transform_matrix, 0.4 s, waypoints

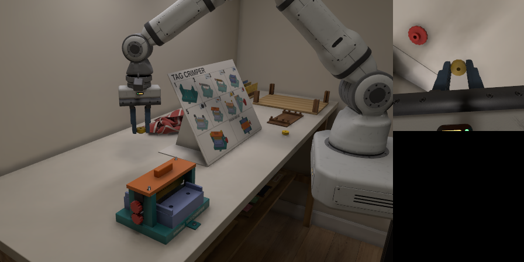R 645 164 125, 0 0 -100, 86 52 0, 25. Base. Camera 235 951 437, 28 -90 -34, -95 -30 2
matrix: -0.518 0.856 0.003 0.645 0.856 0.518 0.004 0.164 0.002 0.005 -1.000 0.125; gripper: 0.025
base: 0.000 0.000 0.000

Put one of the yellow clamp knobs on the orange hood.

matrix: -0.848 0.531 -0.003 0.572 0.531 0.848 0.000 0.251 0.002 -0.001 -1.000 0.154; gripper: 0.000
